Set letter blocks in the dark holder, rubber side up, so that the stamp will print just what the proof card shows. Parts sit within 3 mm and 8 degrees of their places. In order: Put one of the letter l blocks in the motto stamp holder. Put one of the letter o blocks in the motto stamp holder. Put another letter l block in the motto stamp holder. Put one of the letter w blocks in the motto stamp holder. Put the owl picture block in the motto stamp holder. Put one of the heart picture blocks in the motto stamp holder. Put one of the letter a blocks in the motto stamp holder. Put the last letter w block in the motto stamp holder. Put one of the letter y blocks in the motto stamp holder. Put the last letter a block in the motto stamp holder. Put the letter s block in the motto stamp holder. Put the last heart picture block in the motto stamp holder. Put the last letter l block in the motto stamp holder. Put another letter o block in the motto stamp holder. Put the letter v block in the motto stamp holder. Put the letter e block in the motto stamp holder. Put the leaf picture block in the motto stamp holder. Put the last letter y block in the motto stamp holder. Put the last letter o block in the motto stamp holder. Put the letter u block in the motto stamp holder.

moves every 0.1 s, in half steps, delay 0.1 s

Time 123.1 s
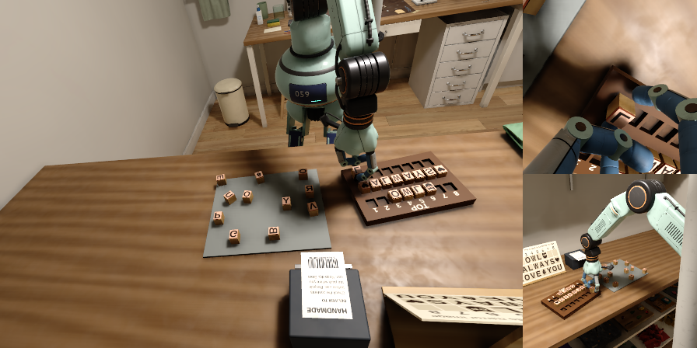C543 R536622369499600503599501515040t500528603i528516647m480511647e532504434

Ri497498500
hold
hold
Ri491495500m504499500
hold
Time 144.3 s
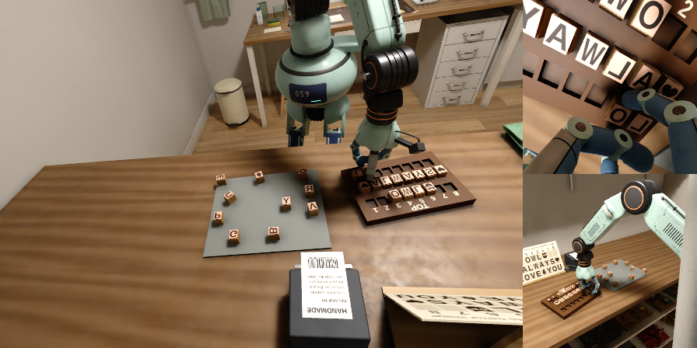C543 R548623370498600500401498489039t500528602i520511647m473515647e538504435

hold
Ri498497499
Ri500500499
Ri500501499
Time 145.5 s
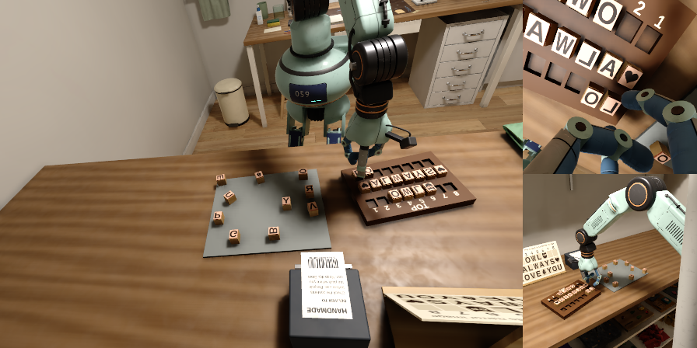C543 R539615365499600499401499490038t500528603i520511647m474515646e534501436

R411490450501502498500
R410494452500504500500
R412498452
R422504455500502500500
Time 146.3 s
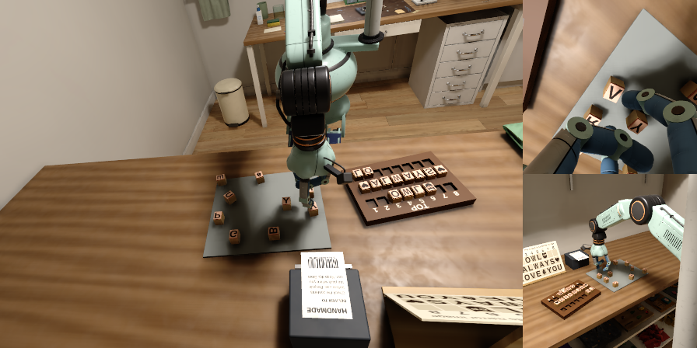C543 R508616349500600501400500493038t500528602i520511647m474515646e518518427

R500500500
hold
R503504499
R508516497498502499500
R511528494
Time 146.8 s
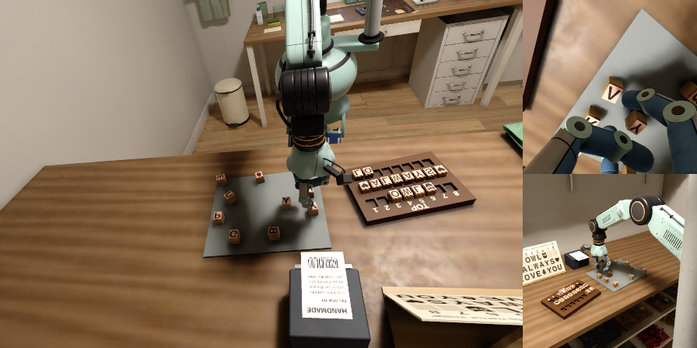C543 R508616348500600500400500493038t500528603i520511647m474515646e519519427

R511532496
R506530496
R503526499
R502522501
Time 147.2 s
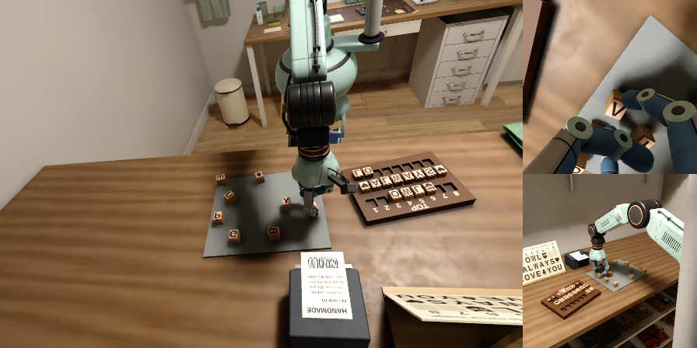C543 R510623347500600500400500494038t500528602i520511647m474515646e519523425

R500512500
R500504500
hold
hold
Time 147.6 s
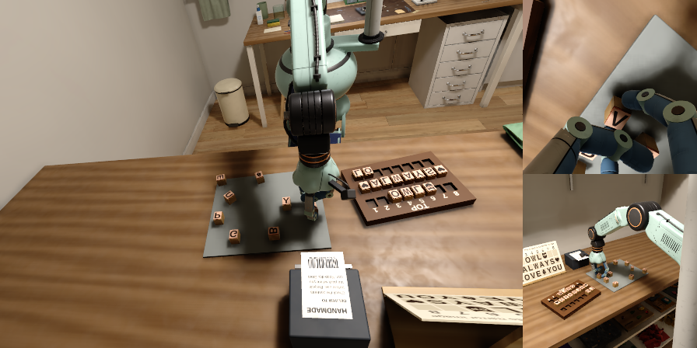C543 R510625348500600500400500494038t500528603i520511647m474515646e519524425

Ri497499500m509495500
hold
Rm508496500
Rm505498500
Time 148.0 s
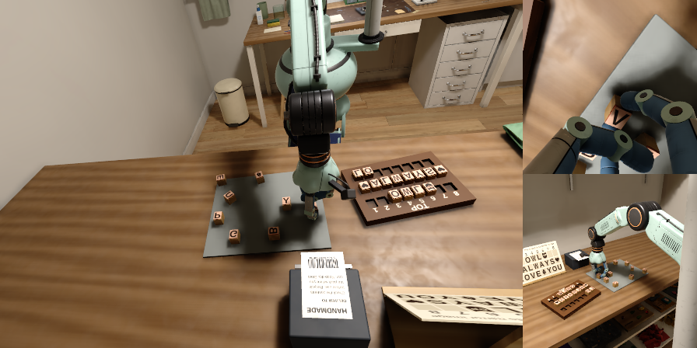C543 R510625348500600500400500494032t500528602i518510647m480511647e519524425

Ri497499499m506497499
Ri495498498m508496499
Ri493498497m510496498
Ri491498496m510497497
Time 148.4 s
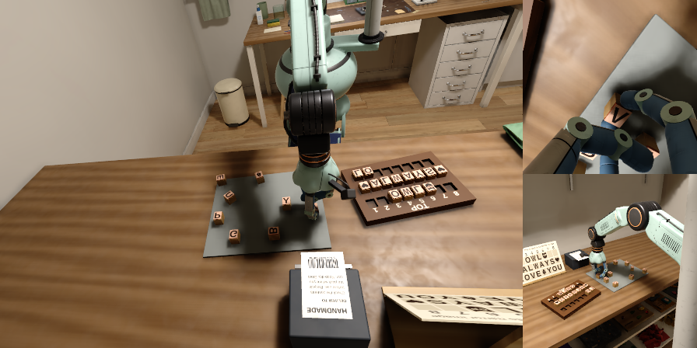C543 R510625348500600500400500494030t500528602i519509647m483508648e519524425

Ri489498495m510499495
Ri487499495m509501495
hold
hold
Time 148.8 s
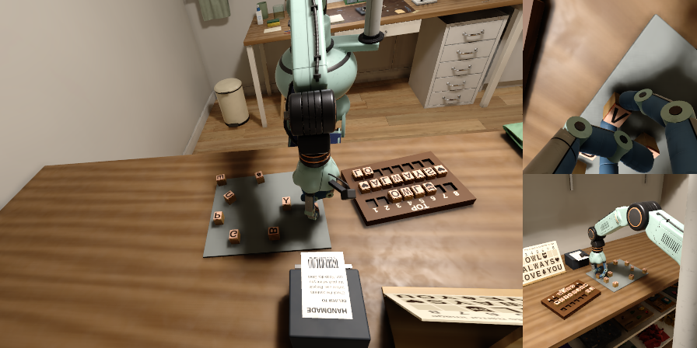C543 R510625348500600500400500494030t500528602i518510646m482509647e519524425

R500482500
R505462503
R528444515502498501500
R556440531502496501500
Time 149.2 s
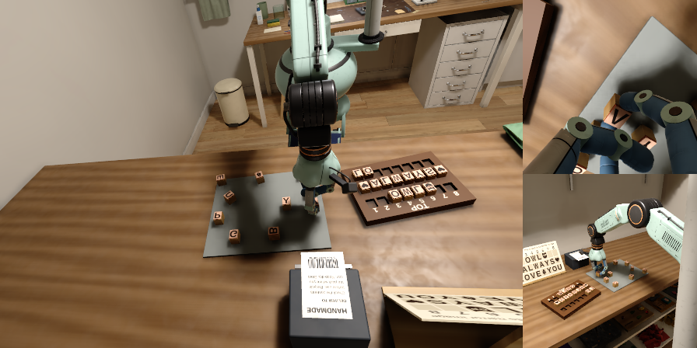C543 R513618349500600500400500493030t500528602i517510646m482509647e521518427

R585454546502496501500
R602474556502494501500
R607486559502494501500
R607494559502494501500
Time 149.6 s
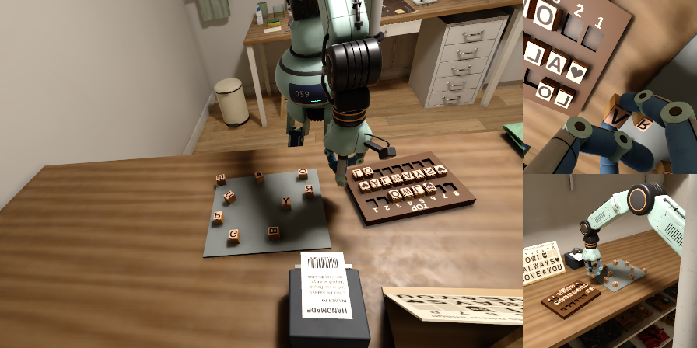C543 R534611360499600500401499489030t500528603i517510646m482509647e531504434

R602504556502494501500
R591514551502494501500
R559524534503496499500
R526528514
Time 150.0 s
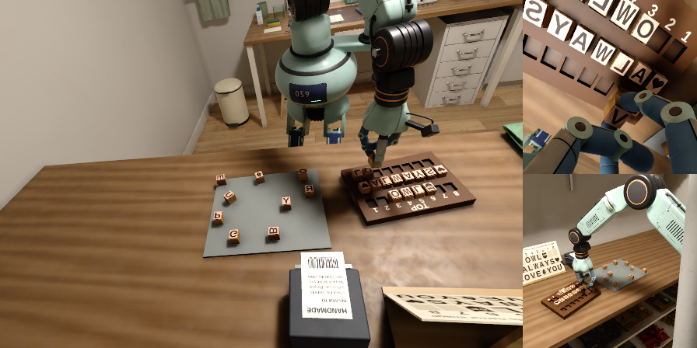C543 R553614370498600501401498485030t500528602i517510646m482509647e540499438

R509520504
hold
hold
hold
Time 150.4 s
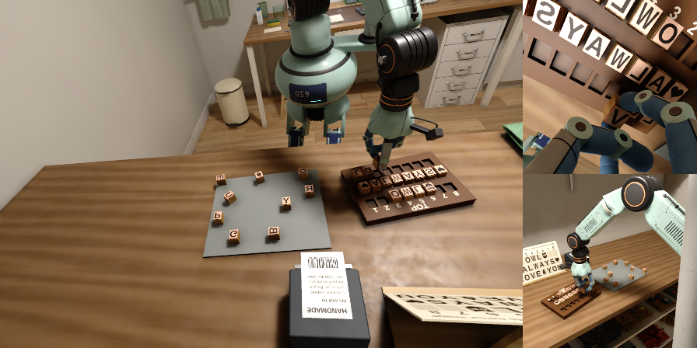C543 R554616371499600502401499485030t500528603i517510646m482510647e541500437

R498510499
R499520497498500499500
R501522498
R500518500
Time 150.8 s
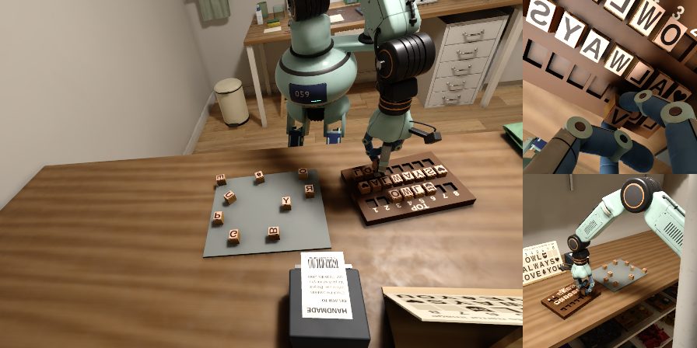C543 R554620371499600501401499485030t500528602i517510646m482510647e541502436

R500516500
R500514500
R500512500
R500510500
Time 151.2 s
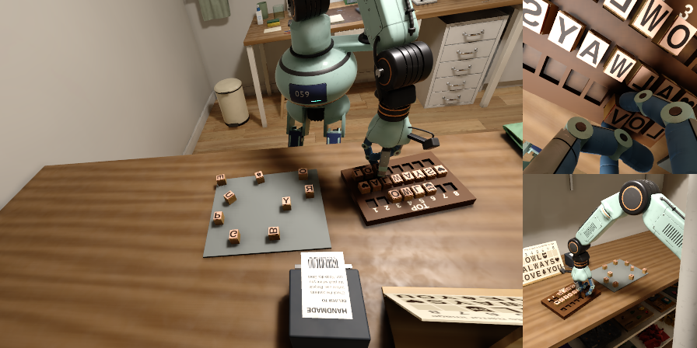C543 R554623371499600501401499485030t500528602i517510646m482510647e541504435

R502506501
hold
hold
hold
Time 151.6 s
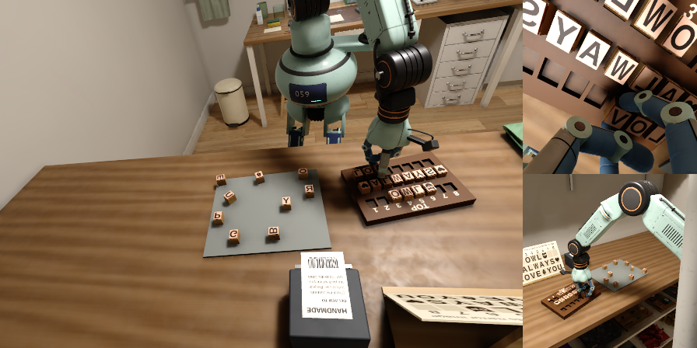C543 R554624371499600501401499485030t500528602i517510646m482510647e541504435

Ri502501500m491505500
Ri504502500m491505499
Ri505503500m492505498
Ri506503500m492505499
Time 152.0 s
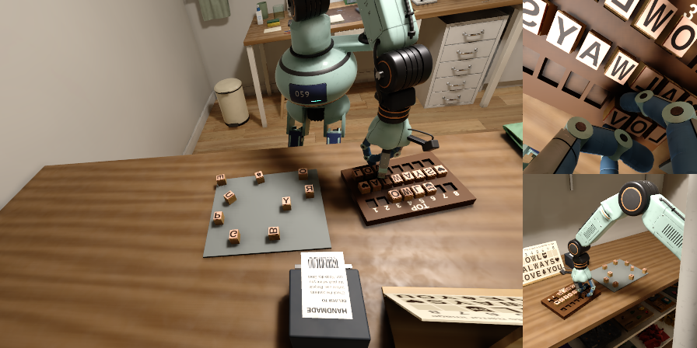C543 R554624371499600501401499485036t500528602i518511646m474514646e541504435

Ri506503501m498501501
Ri505502502m500500501
Ri505501504m503498501
Ri502499504
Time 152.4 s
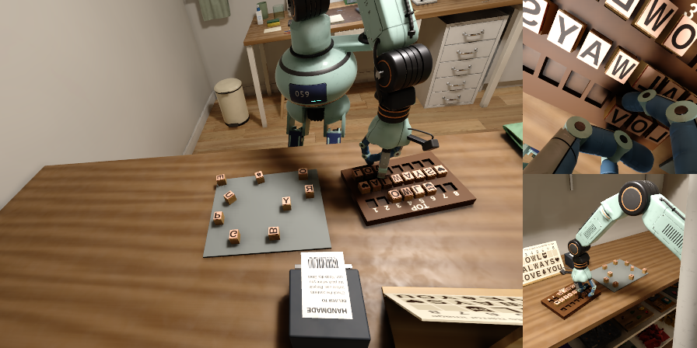C543 R554623371499600501401499485039t500528603i519512645m472515646e541504435

R499502497
Ri502499502
Ri502499500
Ri503500498
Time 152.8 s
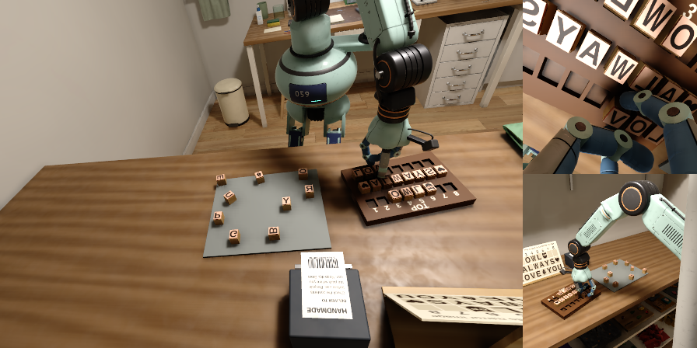C543 R554624371499600501401499485036t500528602i518510648m474514647e541504435

R500498500i505502497
R498484499i506504498
R488470501500494500500i505505498
R451466506500478500500i500502500
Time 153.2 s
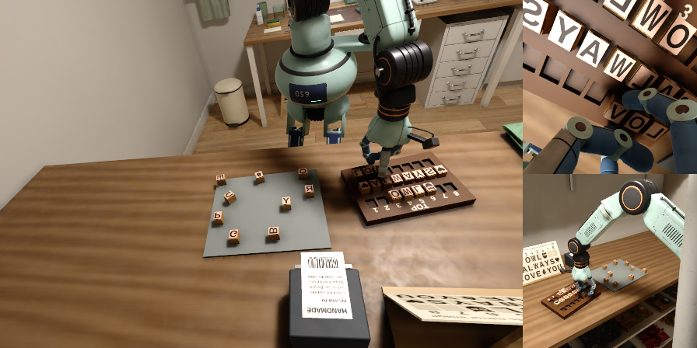C543 R553620371499600500401499483040t500528603i522512645m474514646e540502436

R412472510500464500500i498499501m500501500
R389480510501458498500i497498502
R384486512501454498500
R383490514500452500500i499499501
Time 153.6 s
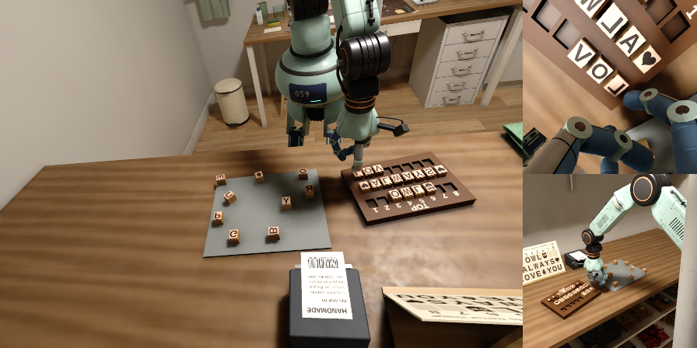C543 R534616373500600500409500458039t500528602i520512646m474515647e532497439

R381492513500452500500
R380494512502454501500
R382494511502454501500
R382494511500452500500
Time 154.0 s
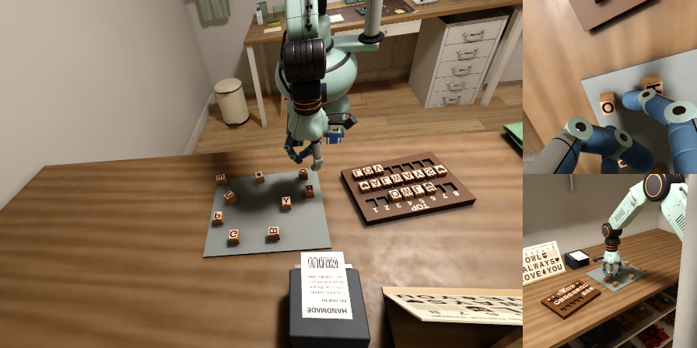C543 R504614376500600501433501426038t500528602i520511647m474515647e516495442

R381496513499452502500
R383496514499454502500
R381498513500452500500
R380500511500452500500
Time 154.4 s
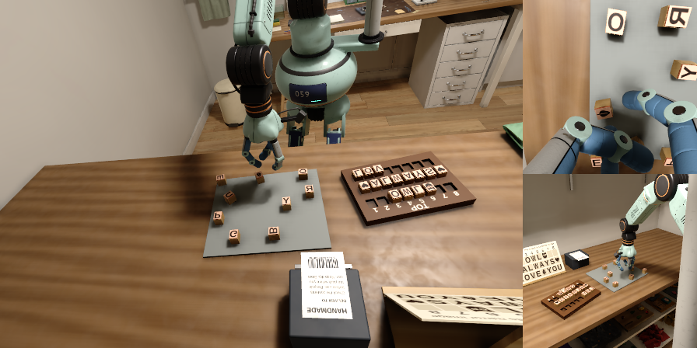C543 R481613379500600500459500409038t500528602i520511647m474515647e507496443

R382502511500454500500
R387504511500454500500
R397508512499458502500
R426514507499470502500
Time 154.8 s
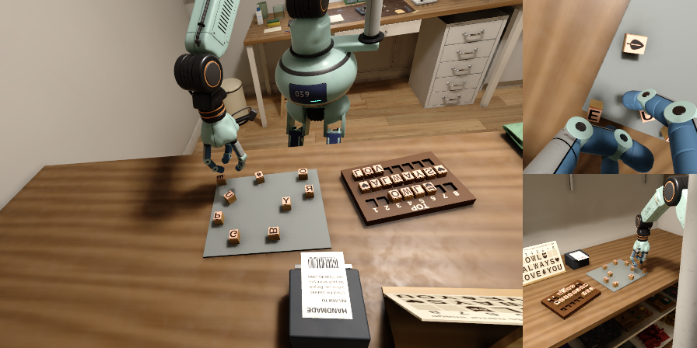C543 R453614383500600500497500400038t500528602i520511647m474515647e492504445

R458514505499482502500
R481508502499490502500
R496504500
R500500500500500500500
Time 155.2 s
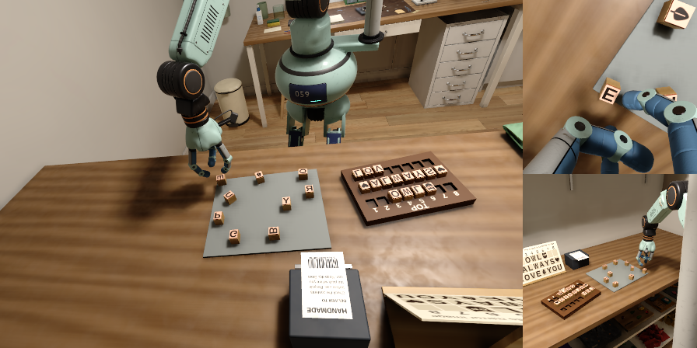C543 R447616383500600500506500400038t500528603i520511647m474515647e488507444

hold
R502502501
R503516508
R503528517500498500500
R502530514
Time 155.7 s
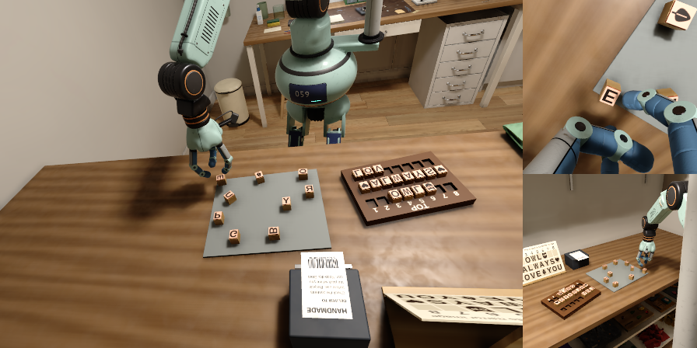C543 R448617384500600500506500400038t500528602i520511647m474515647e488507444

R501528507
R501526503
R499522502
R500512500
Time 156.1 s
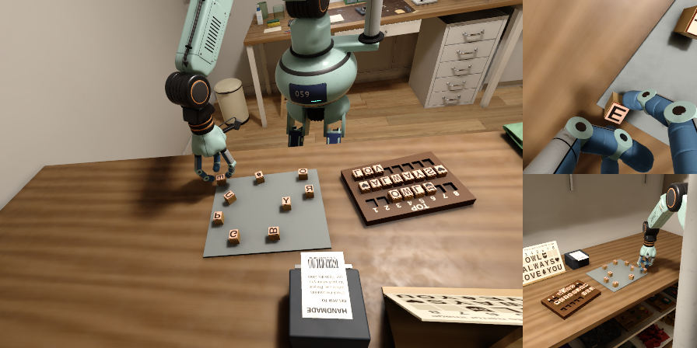C543 R448623386500600500506500400038t500528603i520511647m474515647e487509443

hold
hold
hold
Ri497498500m509495500
hold
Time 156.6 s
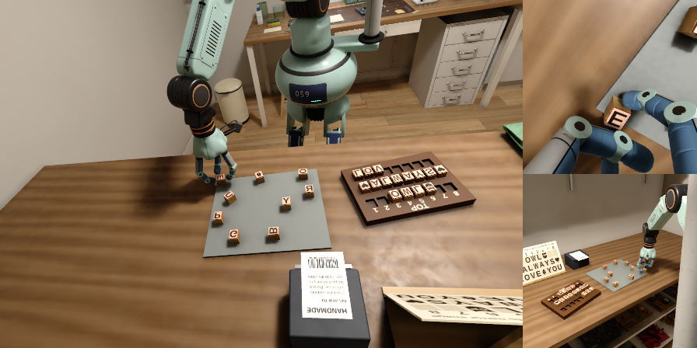C543 R448625386500600500506500400038t500528602i520511647m474515647e487510443

hold
Ri498499500m505497500
Ri496499499m506497499
Ri495499498m508496498
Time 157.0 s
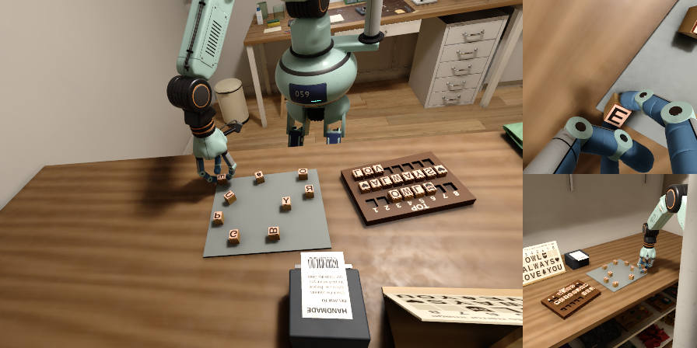C543 R448625386500600500506500400031t500528602i519510647m481510647e487510443

Ri493499498m510496497
Ri491499497m511497497
Ri490499496m511499496
Ri488499496m511501496
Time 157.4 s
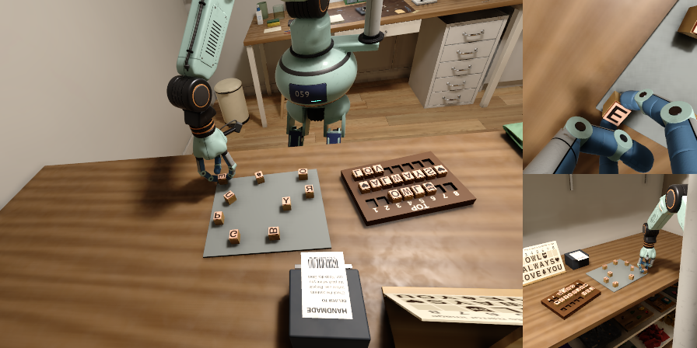C543 R448625386500600500506500400029t500528603i519510647m483508647e487510443

hold
hold
R500484500
R504466500500496500500
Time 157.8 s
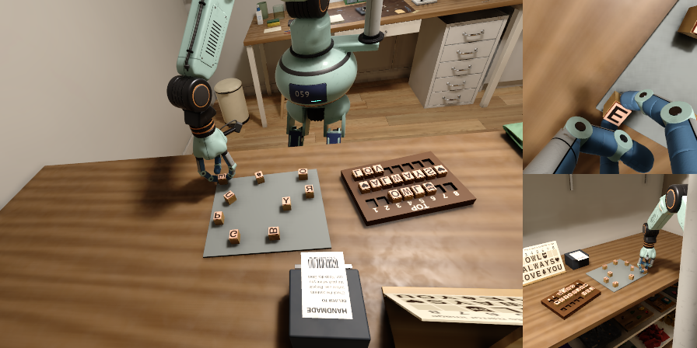C543 R448625386500600500506500400030t500528602i518510647m483509647e487509443

R530452496500484500500
R563450492500470500500
R592462488500458500500
R606478485500452500500
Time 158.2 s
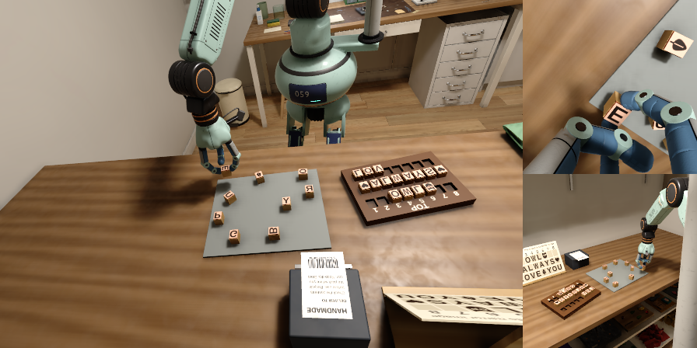C543 R457615385500600500523500403030t500528603i518510647m483509647e495500445

R609488484500452500500
R611492483501452498500
R613492484501450498500
R613494484501450498500
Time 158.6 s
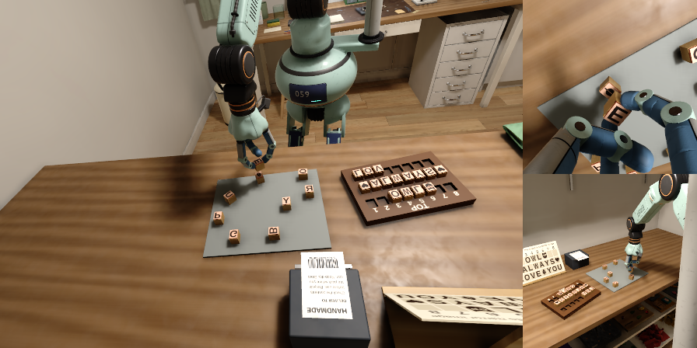C543 R482612381500600500557500418030t500528602i518510647m483509647e508495445

R613496484500450500500
R613496484500450500500
R611496485501452498500
R611496483501452498500
